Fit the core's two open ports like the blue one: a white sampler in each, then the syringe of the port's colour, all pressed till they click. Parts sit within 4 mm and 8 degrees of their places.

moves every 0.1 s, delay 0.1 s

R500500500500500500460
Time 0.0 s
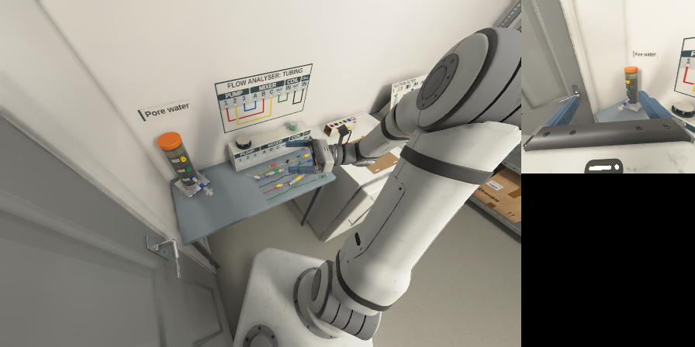C552 R523601348400506502502505600110e562523295

R503505505498500496460
R509514512495500490460
R515525520492502482460
R519532525490504474460
R522536529491506467460
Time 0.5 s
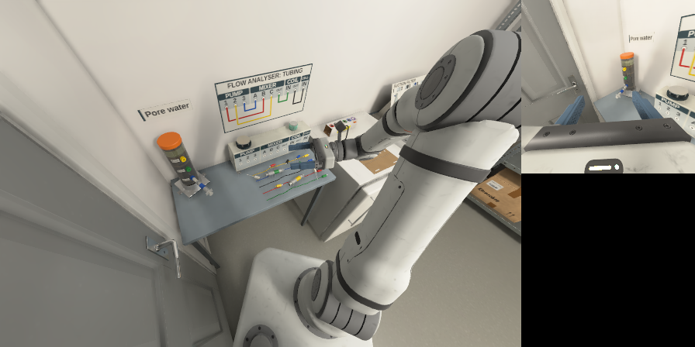C552 R527609354403524502505513599083e562524296

R524538531493509462466
R526539532496512461500
R528538533498514461500
R531539537500517462500
R534542541501519465500
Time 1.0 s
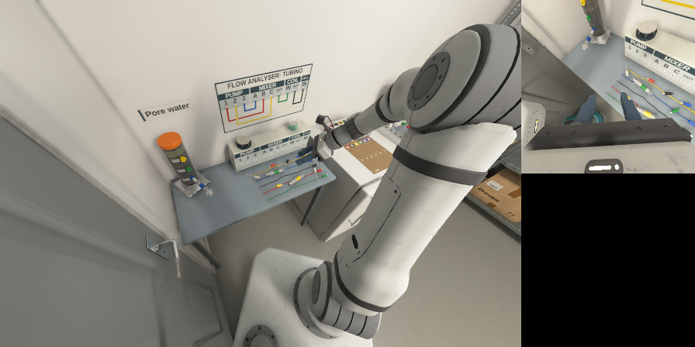C552 R540628370439578513533510594045e558522295

R535543543500519472500
R534544544498519480500
R532544543493518488500
R530545540487517494500
R530545538481516496500
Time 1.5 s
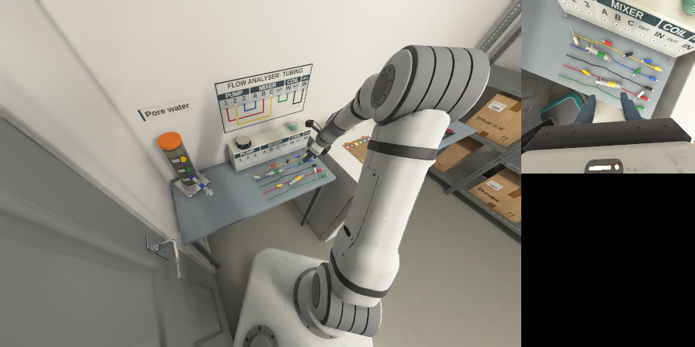C552 R555648390476595521560497580045e556530310

R530545537476516495500
R530544536474516490500
R531544534475515484500
R528541529480514480500
R524538522486512479500
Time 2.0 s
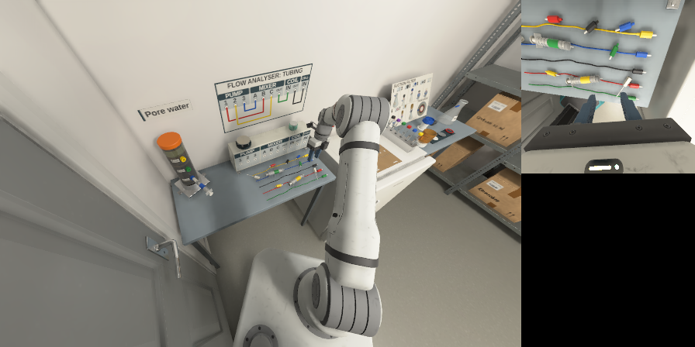C552 R570670409492599486581514557045e561562340

R517532514492508483500
R509525506497504489500
R504516501500502495500
hold
R500501500
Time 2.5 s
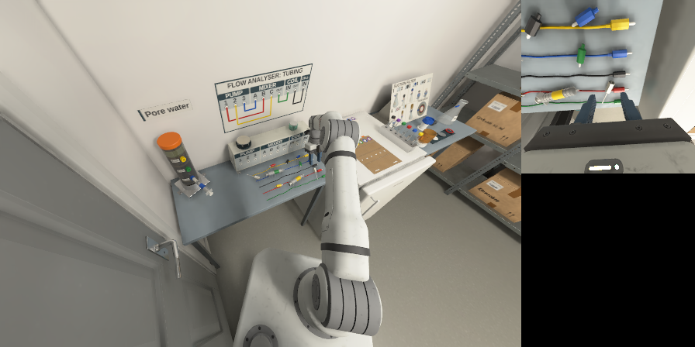C552 R578686416513595472590500544045e559586351

hold
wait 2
R500507499
R500516498
R501522496
R501523496
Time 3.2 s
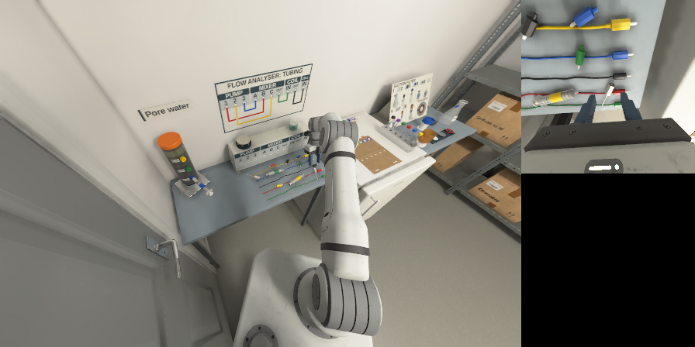C552 R578689416513595472590500544045e559587352

R501521497
R501516498
R501511498
R501507498
hold
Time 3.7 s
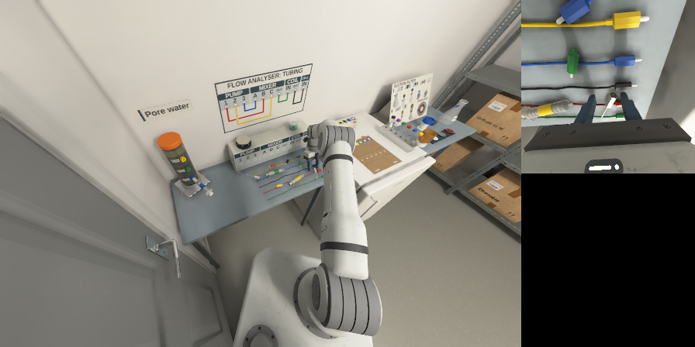C552 R579698414513595472590500544045e560592353

hold
R500499500500500499460
R500499500500500499460
R499500500500500500460
hold
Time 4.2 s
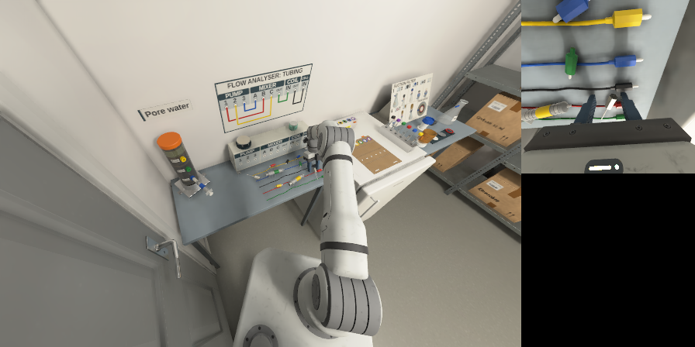C552 R579699414514595472590500544045e560593353

R500500500500500500464
hold
hold
hold
hold
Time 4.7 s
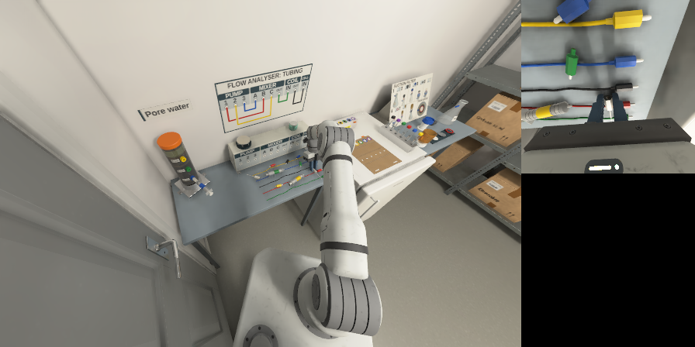C552 R579699414514595472590500544015e560593353

hold
R499488499
R495477498500497501500
R483468494501487505500
R469469488502476509500
R457474485506468511500
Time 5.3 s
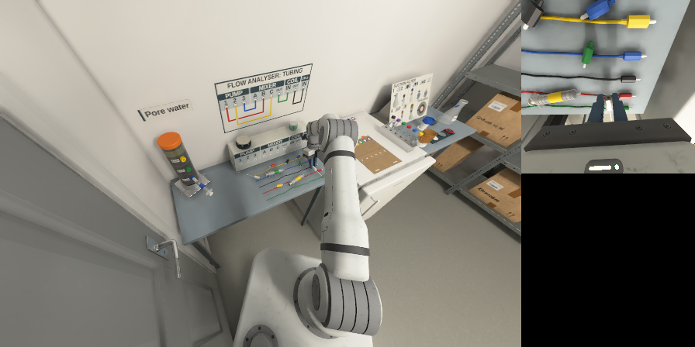C552 R574690412513596475584503555015e558585351

R451480482509464512500
R447485481511462510500
R447486482513462508500
R447487482514463506500
R448487482515463505500
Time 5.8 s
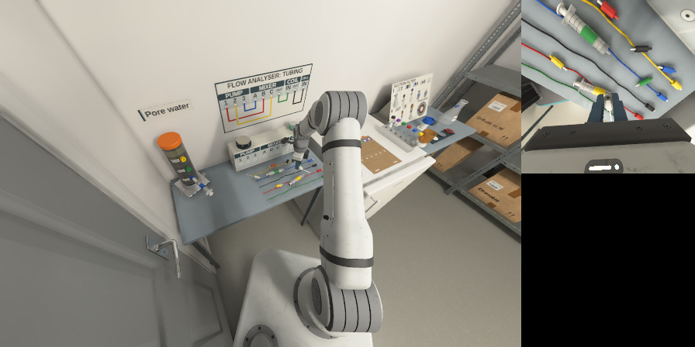C552 R551682404507600496539501592015e547559340

R448487481514462503500
R447486481513461501500
R445486480512461499500
R444486479511461498500
R443486478508460496500
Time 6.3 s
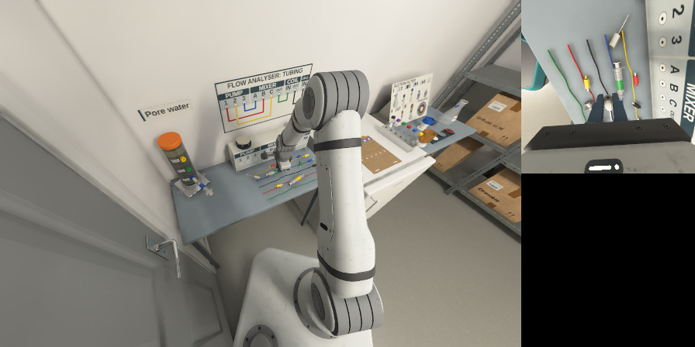C552 R521674393495597524467476591015e535544326

R443486477506460495500
R442486477503460495500
R443486475502460494500
R443486475501459494500
R443486475500459494500
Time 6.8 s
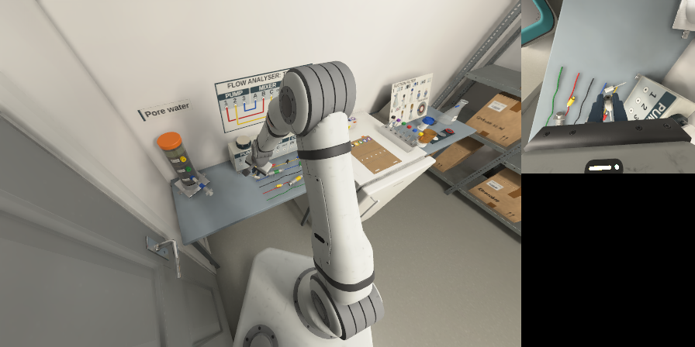C552 R492667381486596525414476545015e523537316

R442486475501459494500
R443486475502460494500
R443487475504460495500
R443486477505460495500
R443487479507460495500
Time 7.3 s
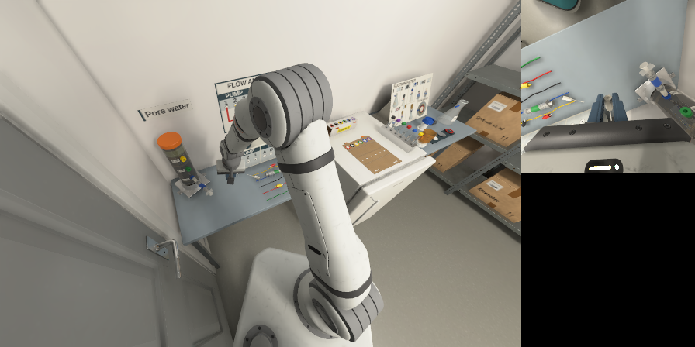C552 R463660368481597517404486475015e512535307

R444487482509461496500
R449489489510467497500
R457492498508475498500
R469496505505486499500
R479498509
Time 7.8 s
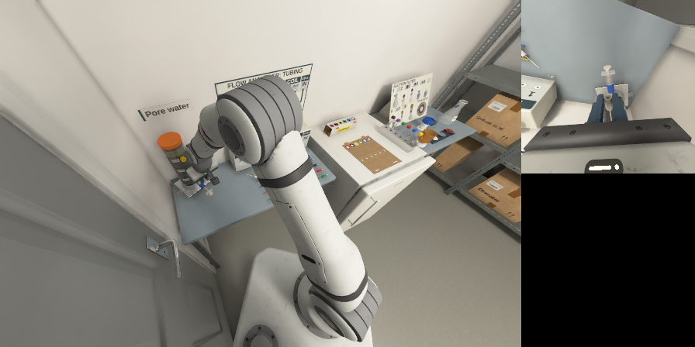C552 R437655362478595520433500426015e501537301

R490499507
hold
hold
hold
R500504501
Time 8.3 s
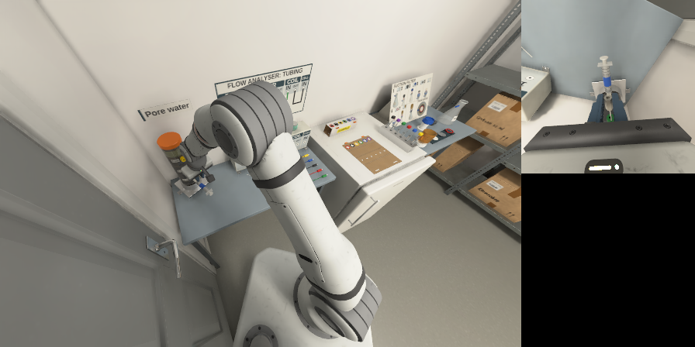C552 R434654364477595520434500425015e498539302

R499508502
R498510503500500501500
R498510504
R497508504
R496506504
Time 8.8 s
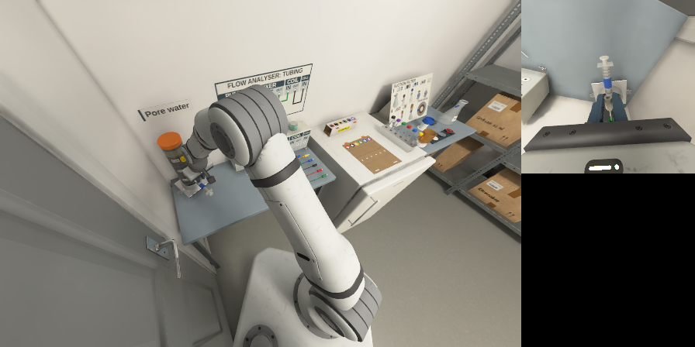C552 R433658365476595520434499425015e497541304

R494503505
R493500506
R492499507
R491500508
R490500509
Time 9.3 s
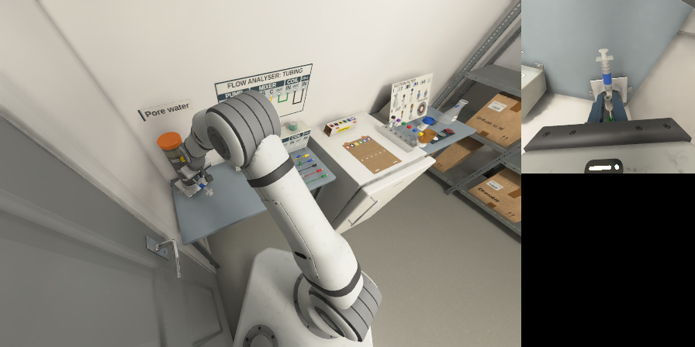C552 R429659368476595520434499425015e495544306

R488500510
R488500510
R488500510
R489499509
R491500508
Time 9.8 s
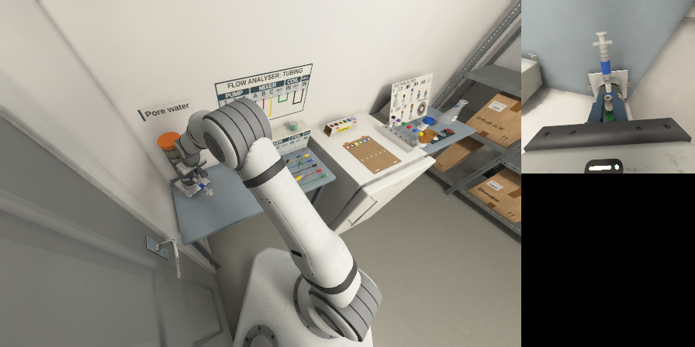C552 R423659373476595520434500425015e492549309

R492500507
R493500506
R494500505
R492500507
hold
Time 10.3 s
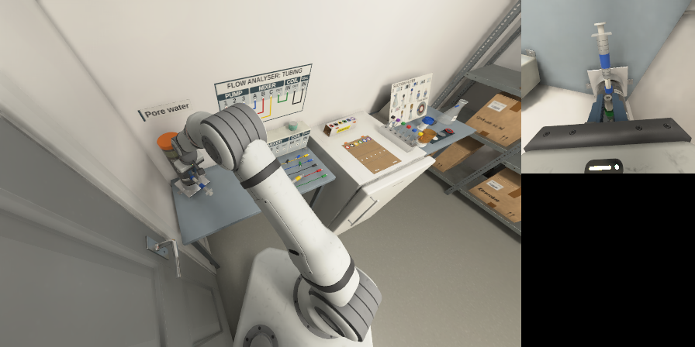C552 R421660376477596519434499425015e489552311

hold
hold
R496500504
R499500501
R500500500
R501500499
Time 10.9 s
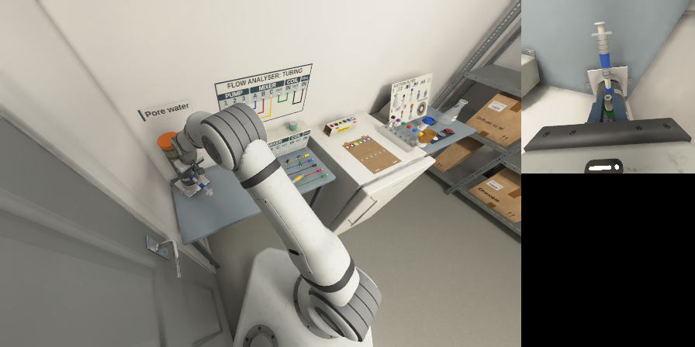C552 R421659376477596519434499425015e490552311

hold
hold
R501500499500500500517
hold
hold
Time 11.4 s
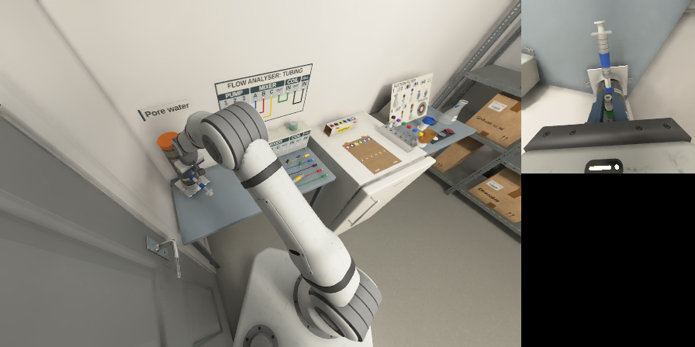C552 R421659375476595520434500425015e490551310

R500500500
hold
hold
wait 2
R509498493
R520495487
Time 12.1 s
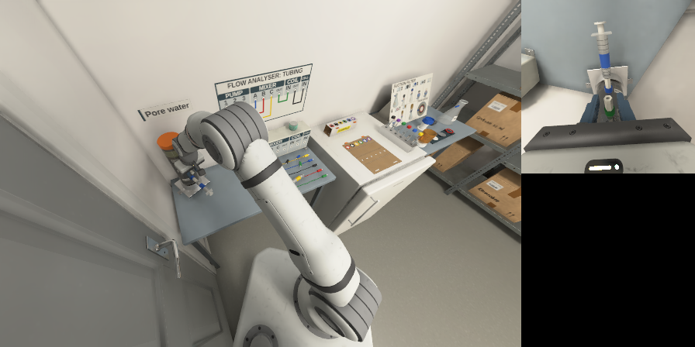C552 R421660375476595520434500425032e490551310

R536493486501498502500
R548493492503495503500
R557496504505493503500
R560498515508493502500
R561502523510494501500
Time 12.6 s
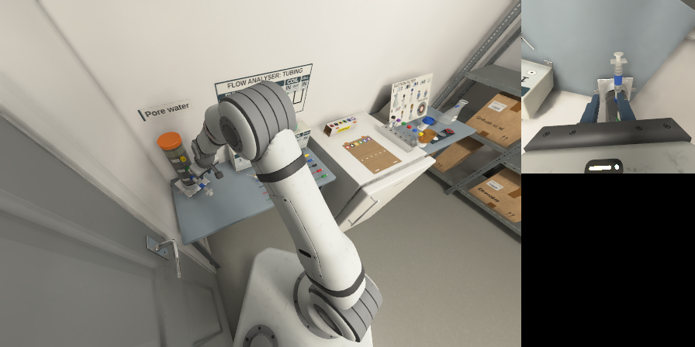C552 R440657372471593523439500421032e502540307

R561505526510494499500
R561510526508493497500
R559515525505493496500
R554521522501492498500
R548524518497492500500
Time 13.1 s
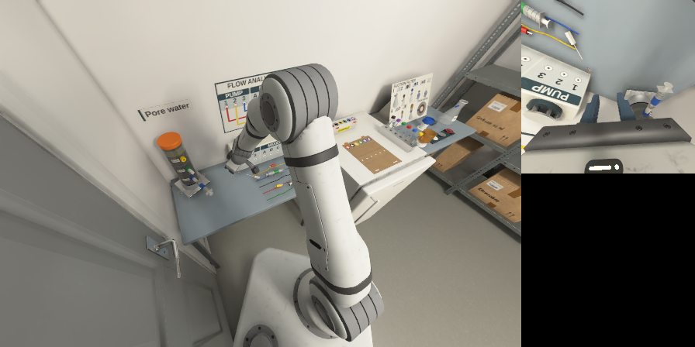C552 R471661385469590532448513416032e516537313

R546527517495491504500
R547530518494490507500
R542531518495490509500
R533531515497492507500
R519527510499495505500
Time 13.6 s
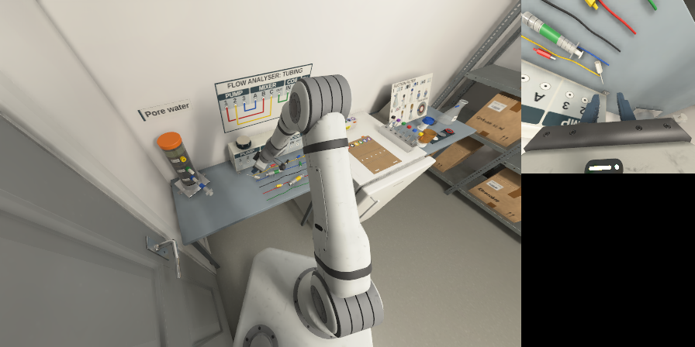C552 R495675394458588520462502408032e531548329

R507523505500497502500
R501515502
R499506501
hold
hold
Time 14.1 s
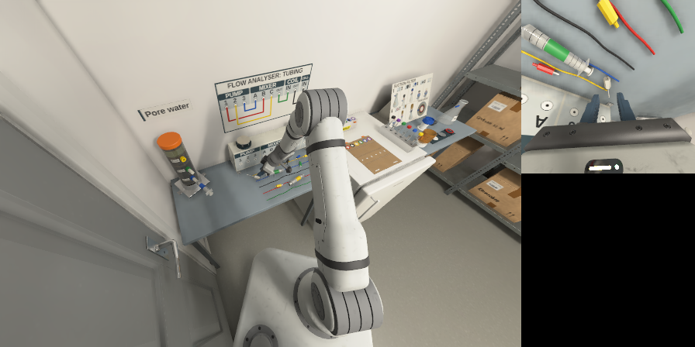C552 R500685398453587517467500406032e535557337

R500501500
R498508501
R496516501
R494522502
R494524503
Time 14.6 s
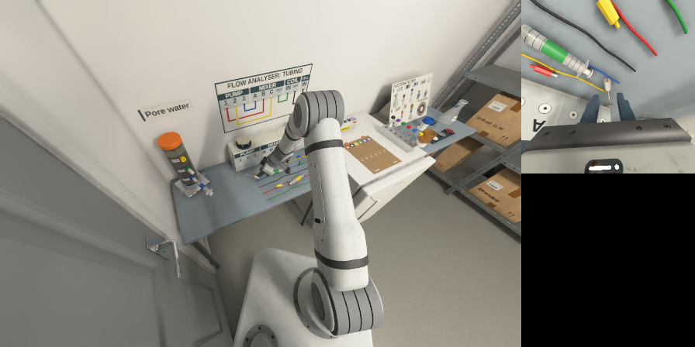C552 R499687398453587517467500406032e534559339

R495521502
R496517501
R497511501
R498507501
hold
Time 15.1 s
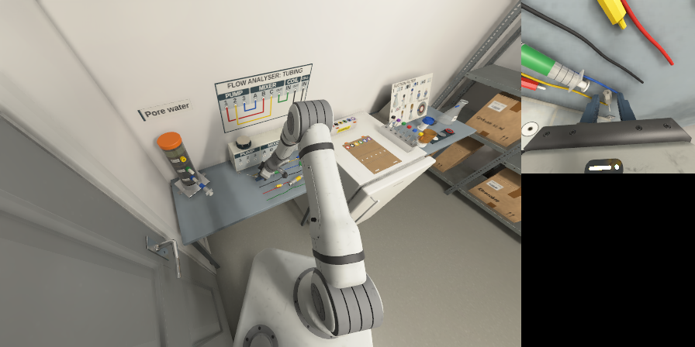C552 R496698399453587517467500406032e532567343

hold
hold
R500500499500500500468
hold
R500500500
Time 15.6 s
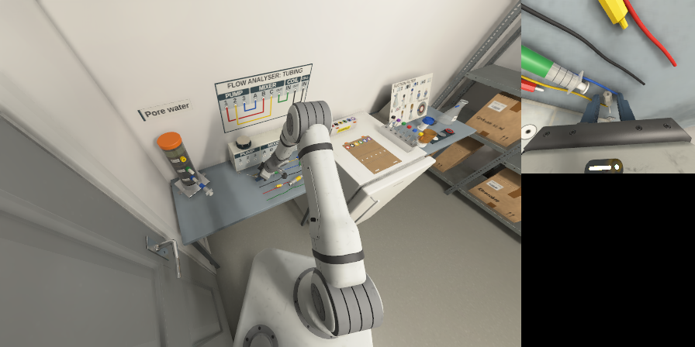C552 R496699399453587517467500406026e531567343

hold
hold
hold
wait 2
R499488499
R496475497
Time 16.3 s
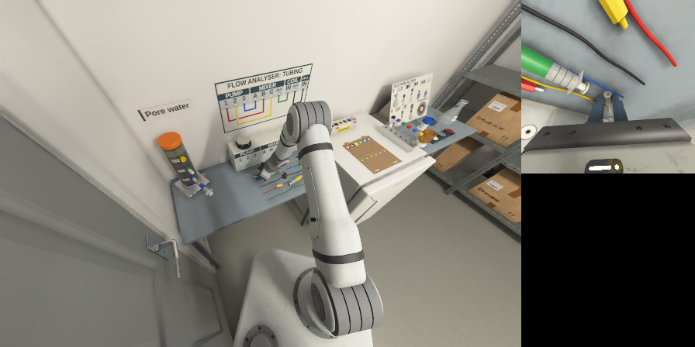C552 R496698399453587517467500406015e531567343

R488463492500502500500
R478459485500505500500
R467458478500507499500
R460459473500508499500
R456461470499508500500
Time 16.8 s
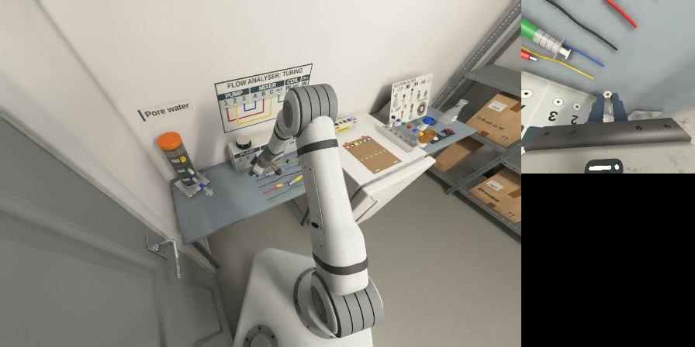C552 R488681393454587520461500408015e527553333

R455463470499508500500
R455464470500507500500
R454464470500507500500
R455463470500508500500
R455464470500508500500
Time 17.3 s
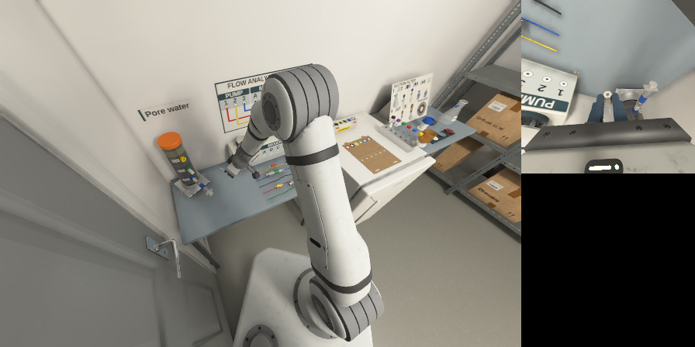C552 R463660376459587526447500415015e516537313

R456466473500507501500
R458468476500507501500
R460472483500507501500
R461477491500506501500
R467486499500504501500
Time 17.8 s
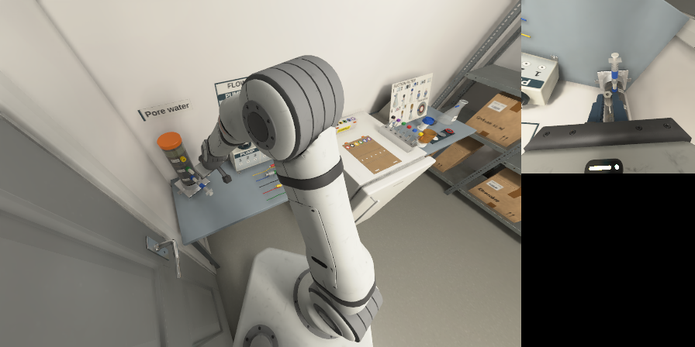C552 R443645364462587531438500422015e510530297

R476493506
R487498508
hold
R499500501
hold
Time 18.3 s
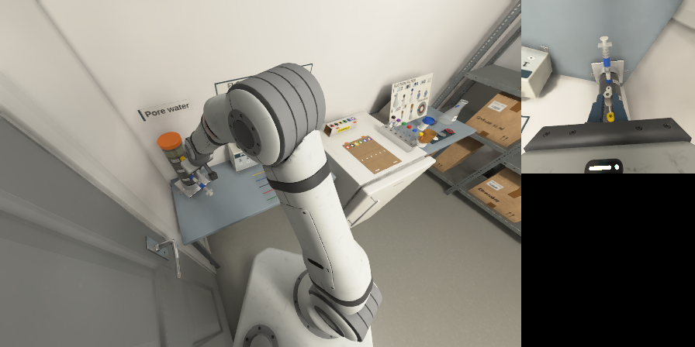C552 R433642366462587532435500424015e506532296

hold
R498500502
R496500504
R494500505
R494500505
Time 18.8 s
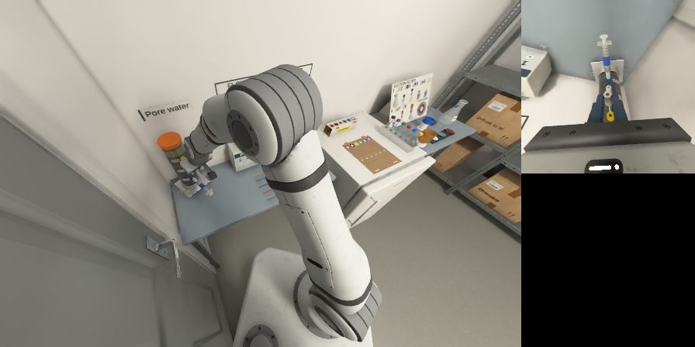C552 R432642367462587532435500424015e505532297

R494500505
R493499506
R492499507
R491500507
R490500509
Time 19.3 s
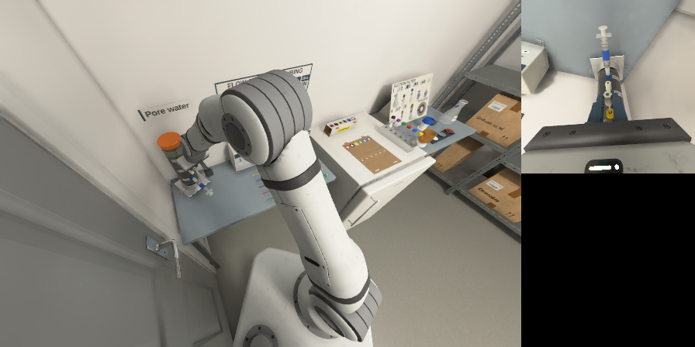C552 R428642370462587532435500424015e503534299

R489500510
R488500511
R487500511
R489500509
R491500508
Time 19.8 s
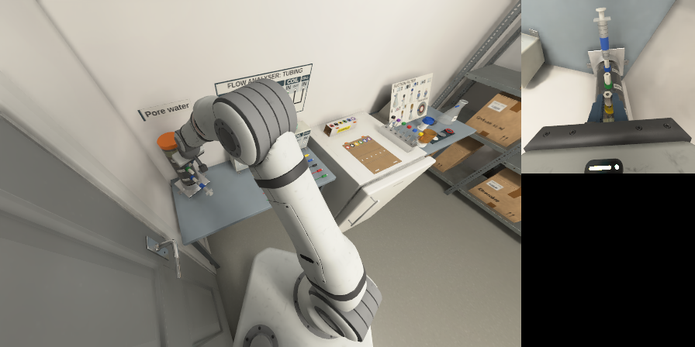C552 R422642375462587532435500424015e499538302

R492499507
R493499506
R494500505
R492499507
R491500507
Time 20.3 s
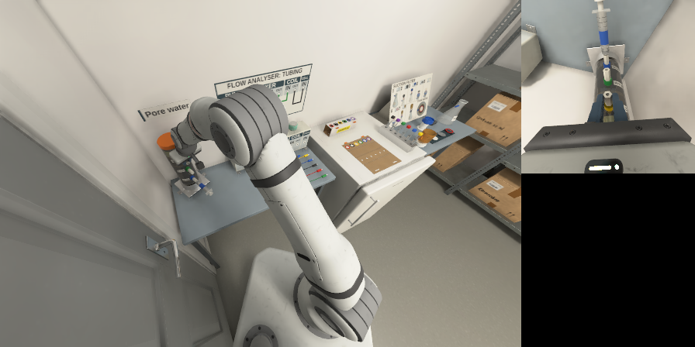C552 R419642377463588531435500424015e497541304

R492500507
hold
hold
R496500504
R499500501
R500500500
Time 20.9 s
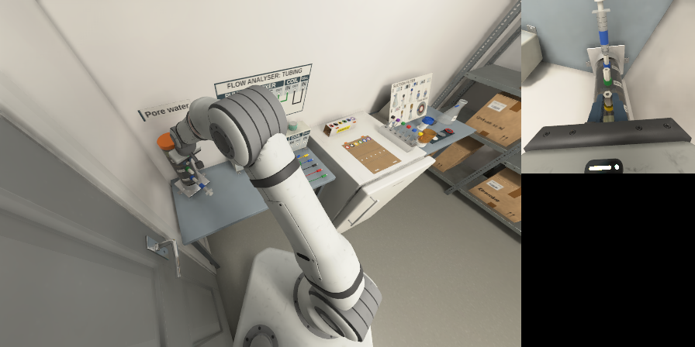C552 R419642377464588530435500424015e496542305

hold
R501500499
hold
hold
R501500500500500500517
hold
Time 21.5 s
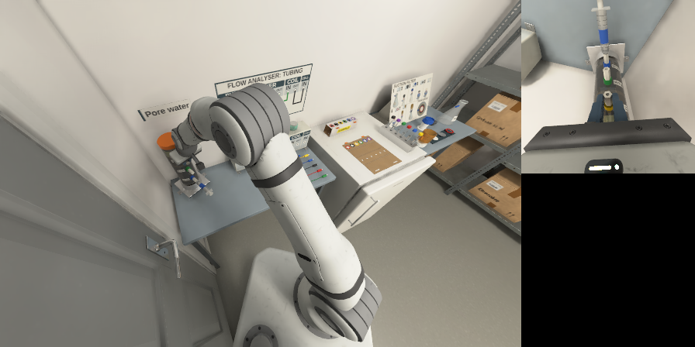C552 R419642377462587532435500424015e498541303

hold
R500500500
hold
hold
hold
